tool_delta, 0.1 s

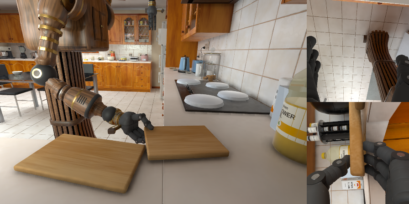R -8 278 500, 78 0 -63, 0 100 0, 14, tips 0 -16 144, 23 15 146, 0 15 146, -23 16 146. L -15 -184 1377, 0 100 0, -7 0 -100, 126, tips 0 76 145, 23 -74 147, 0 -74 147, -23 -74 147. Camera 1195, 0 31 95, 100 -2 0

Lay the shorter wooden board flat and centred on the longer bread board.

R500485500502500499486t500529484i500481492m500482493r500484493 L499499500500500500500
